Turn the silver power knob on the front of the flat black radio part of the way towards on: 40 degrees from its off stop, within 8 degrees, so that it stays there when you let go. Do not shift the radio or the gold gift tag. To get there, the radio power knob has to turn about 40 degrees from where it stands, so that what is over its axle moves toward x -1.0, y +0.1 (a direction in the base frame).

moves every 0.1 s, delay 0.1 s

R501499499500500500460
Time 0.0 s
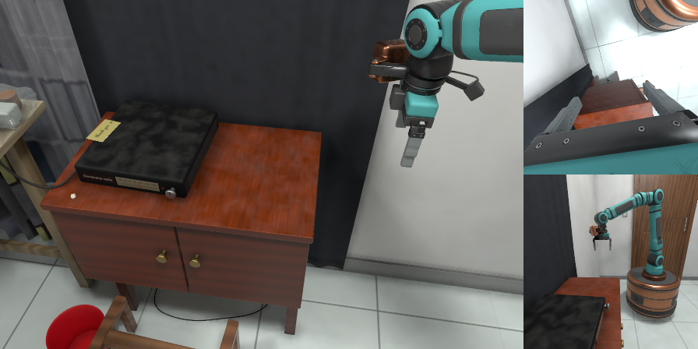C544 R571629407500600500484500401110

R497500497501499498460
R490502495502496496460
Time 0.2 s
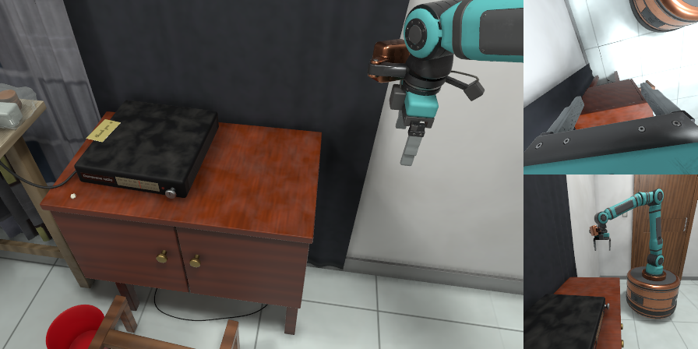C544 R571629407500600500484500401092

R476505491505491490465
R460510486508486484500
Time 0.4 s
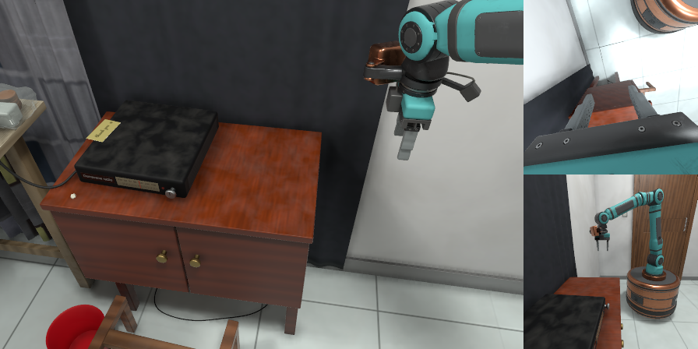C544 R569630406503600501486502401052

R448513482510481479500
R441514480511479477500
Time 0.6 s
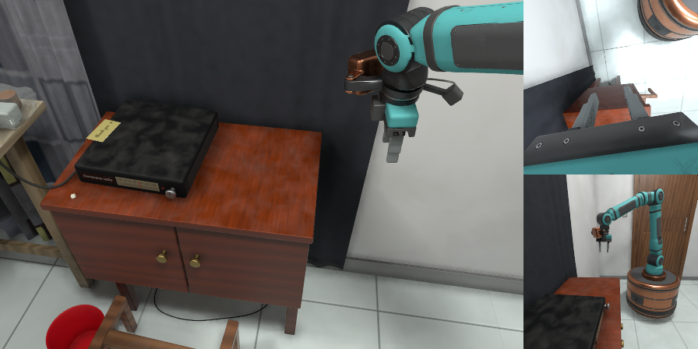C544 R562632404513599506495507400046

R440514480511478476500
R439514480511478476500
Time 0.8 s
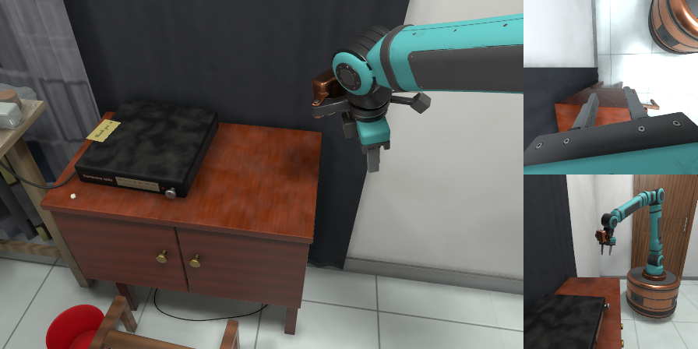C544 R552635401525596515509513401046

R438513481511479477500
R437513482512479477500
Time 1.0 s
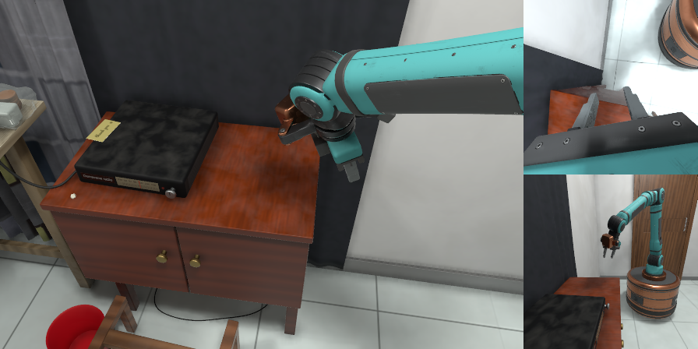C544 R542637398536590524524516404046

R437513483512479477500
R436513483512478476500
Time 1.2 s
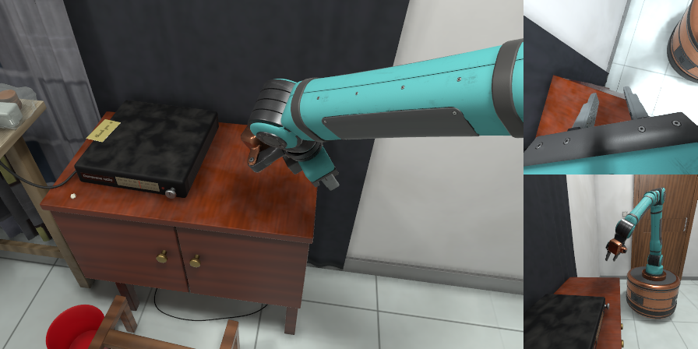C544 R531639395544583535538519409046

R436513484511478476500
R435513484511478476500
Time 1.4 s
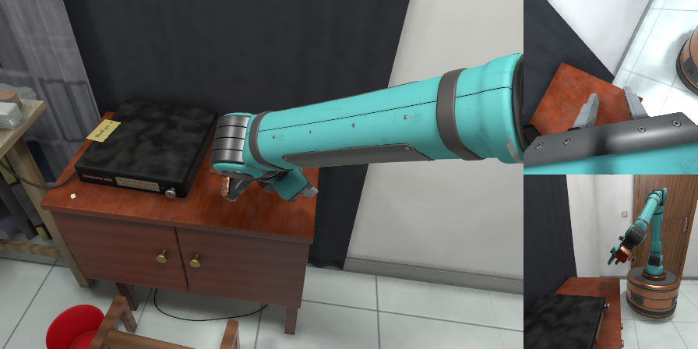C544 R520642392550573546551518416046

R434513485511478476500
R433513486512478476500
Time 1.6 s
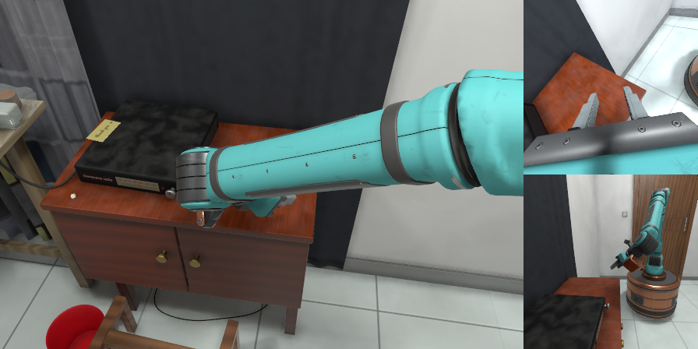C544 R509644390553563557564514425046

R432513487512478476500
R431513489512479476500
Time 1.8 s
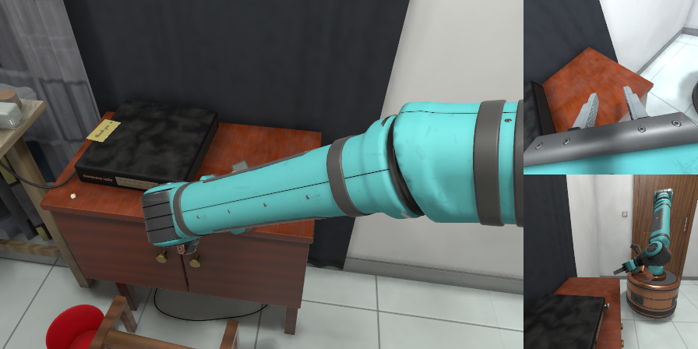C544 R497647388553551568575509434046

R430514491512479476500
R429514494512478476500
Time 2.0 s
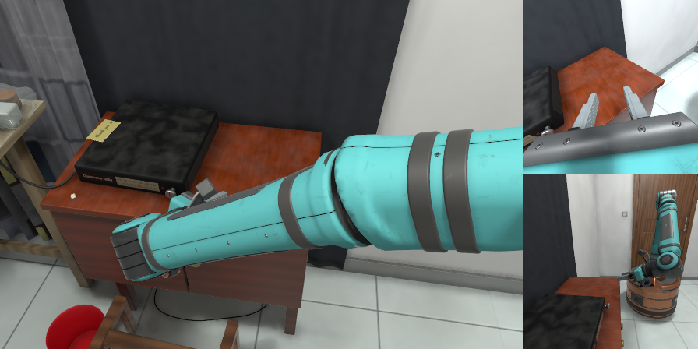C544 R486649386551539577583502444046

R429516498512478476500
R430516504512478476500
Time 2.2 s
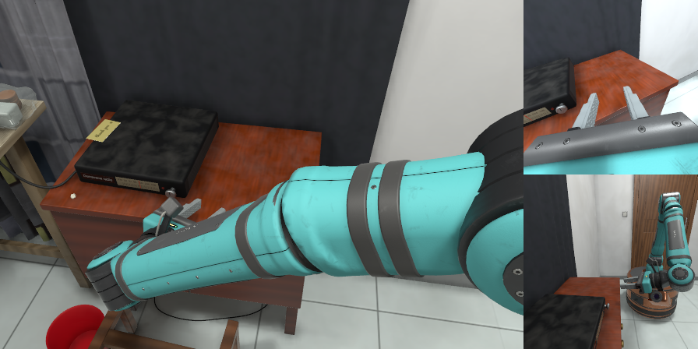C544 R474652386545527585589493455046

R438517514511479477500
R450515526510481479500
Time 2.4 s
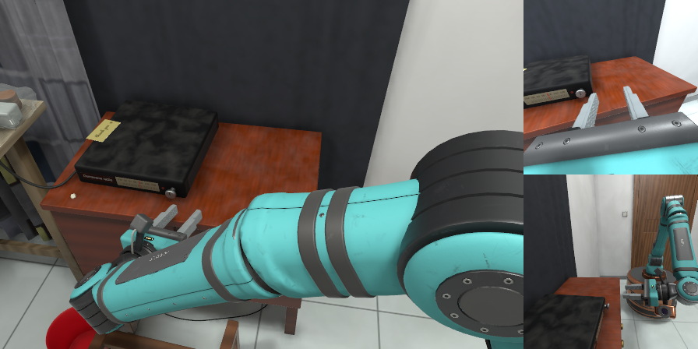C544 R462655386537515592592483465046

R467511530508484483500
R484506528506488488500
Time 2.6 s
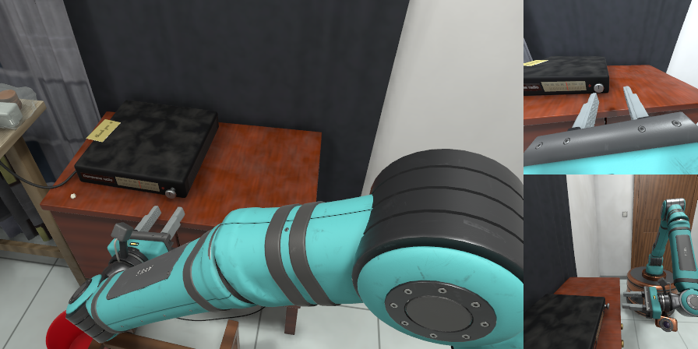C544 R453658391529506596593473474046

R495502519504493493500
R500499510502496497500
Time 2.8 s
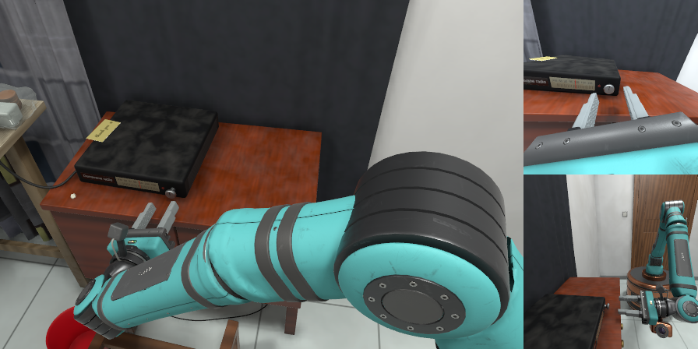C544 R451659395522501597592467479046

hold
hold
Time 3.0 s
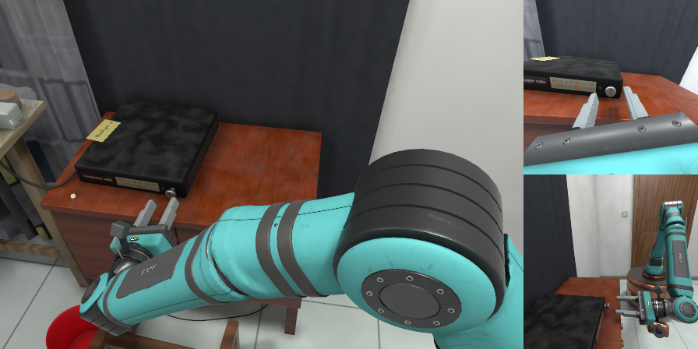C544 R451659397521500598592466481046

hold
hold
hold
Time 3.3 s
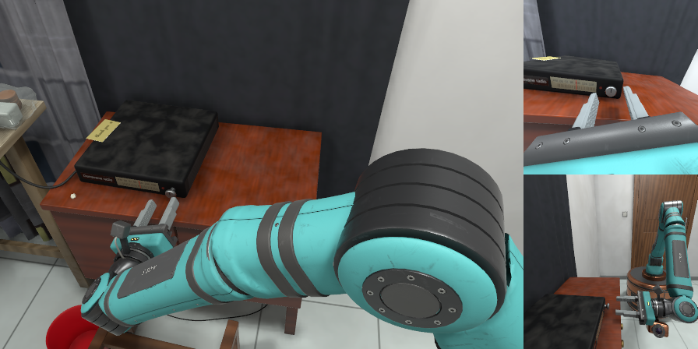C544 R451659397520500598592466481046

R502497500
R502496500
hold
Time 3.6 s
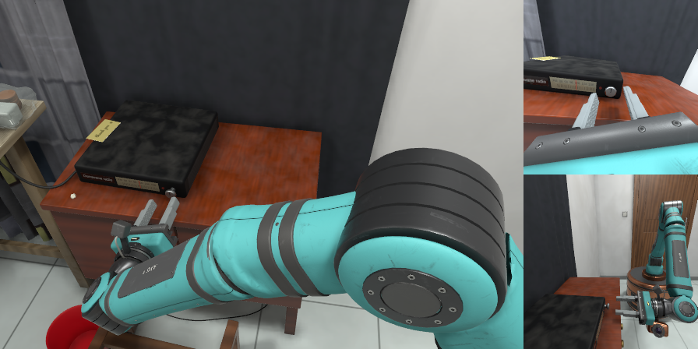C544 R451659397520500598592466481046

hold
hold
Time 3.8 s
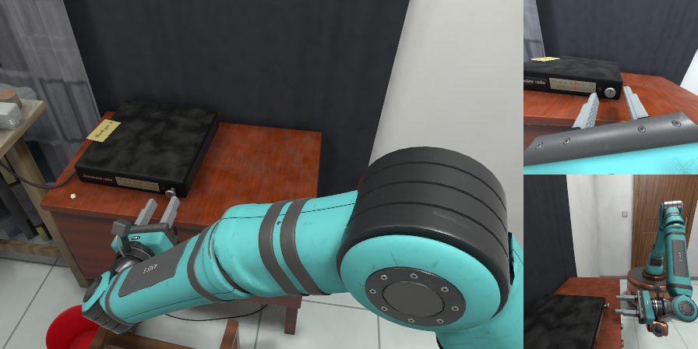C544 R451659397520500598592466481046

R503502507
R504505515
R506506521
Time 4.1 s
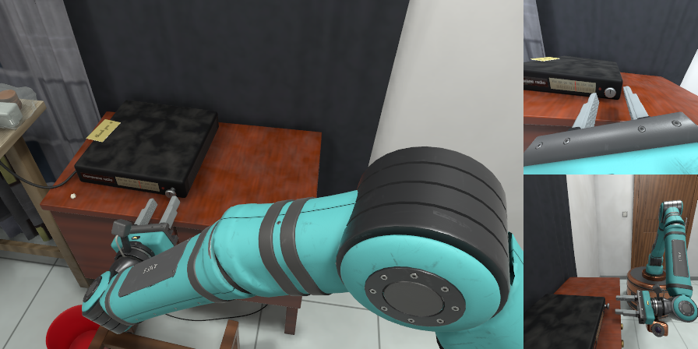C544 R451659398520500598592466481046

R505505521
R505502518500501500500
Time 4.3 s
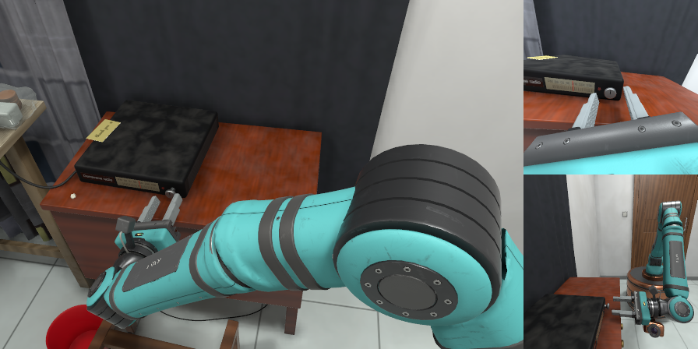C544 R452660401520500598592466481046

R503501513
R502499507
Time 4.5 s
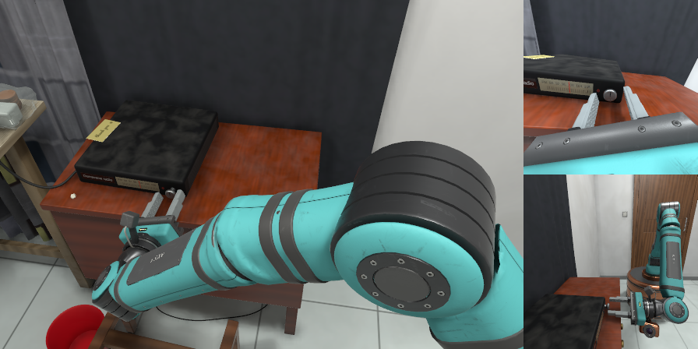C544 R453661405520500598592466481046

hold
hold
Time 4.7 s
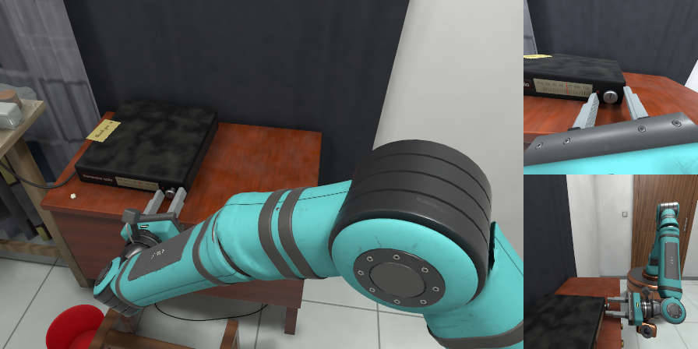C544 R453661406521500598592466480046

hold
hold
R501498500500500500460
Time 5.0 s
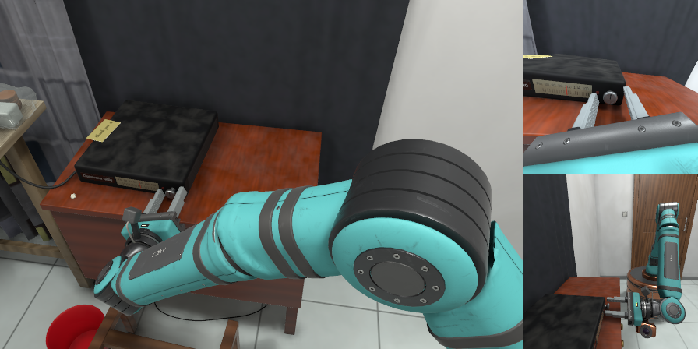C544 R453661407521500598592466480046

R501498500500500500460
R500498499500500500460
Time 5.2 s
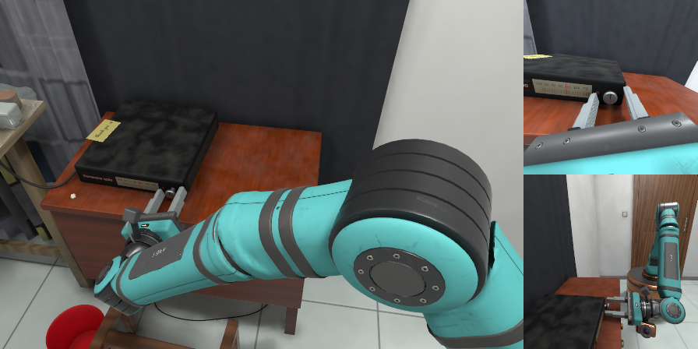C544 R453661407521500598592466480043

R500498499500500500477
hold
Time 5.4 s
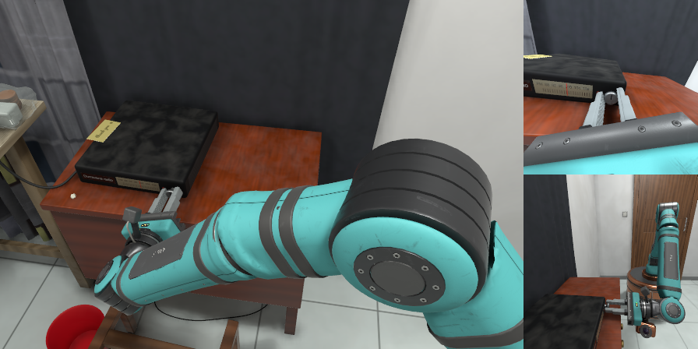C544 R453661407521500598592466480023

hold
R500498499501500504500
R500498499502500511500
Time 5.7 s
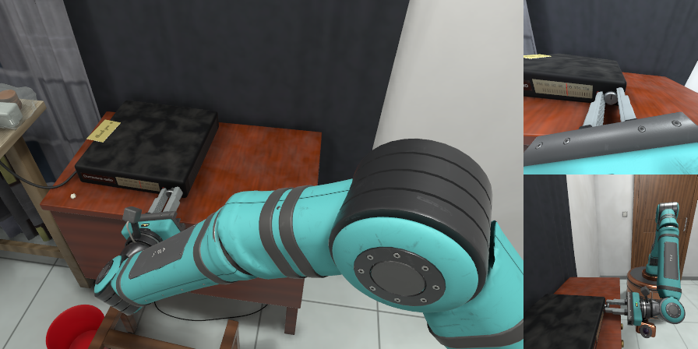C544 R453661407521500598592466480023

R500498499504500520500
R500498499506499528500
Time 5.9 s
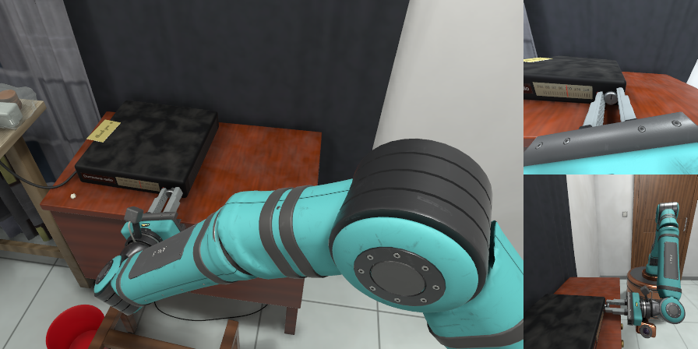C544 R453661407521500598594472480023

R500498499507500532500
R500498499507500535500
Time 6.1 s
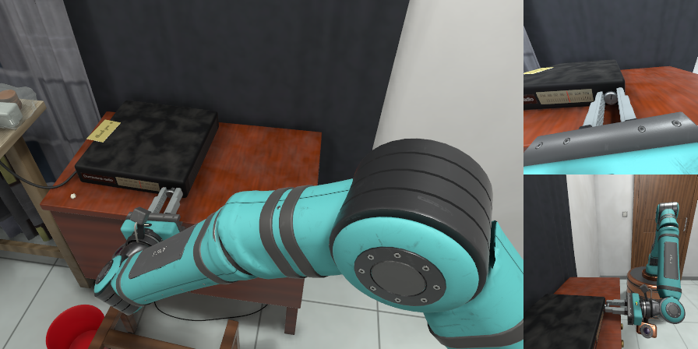C544 R453661407521500598597489479023

R500498499507500533500
R500498499506500530500
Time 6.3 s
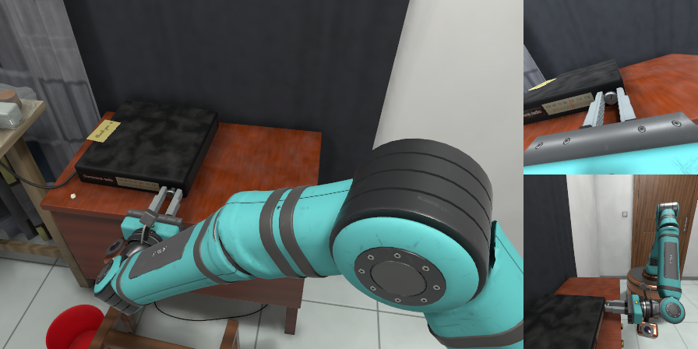C544 R453661407521500598597509479023

R500498499505499523500
hold
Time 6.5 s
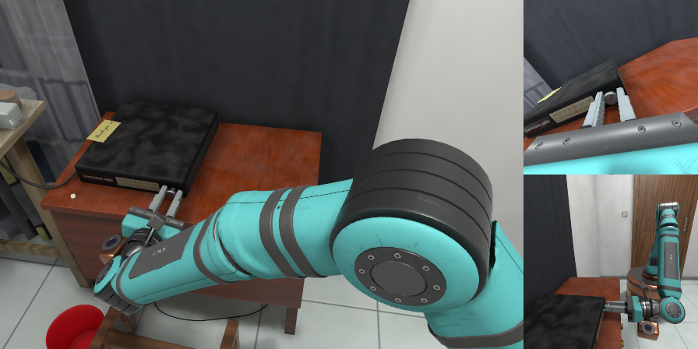C544 R453661407521500598594526480023

hold
hold
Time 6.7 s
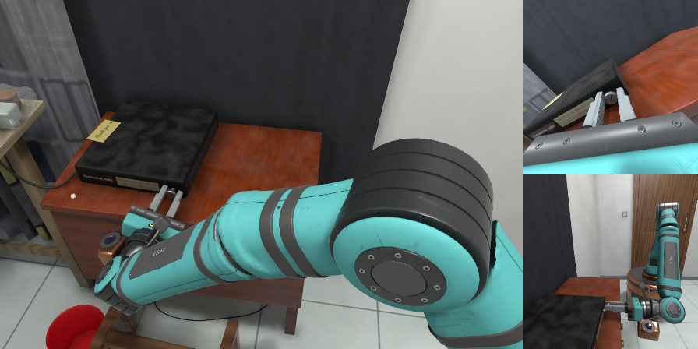C544 R453661407521500598592533480023

hold
R500498499501500500523
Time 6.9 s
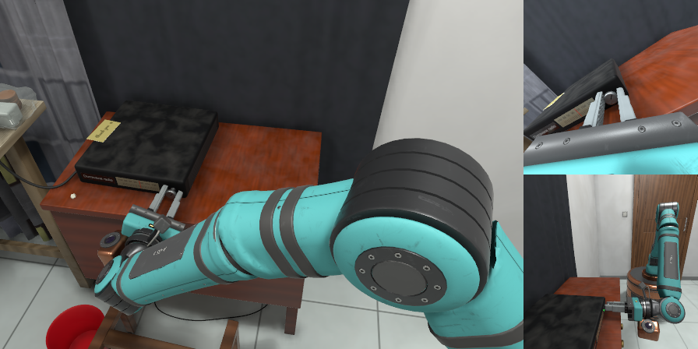C544 R453661407521500598592534480023

hold
hold
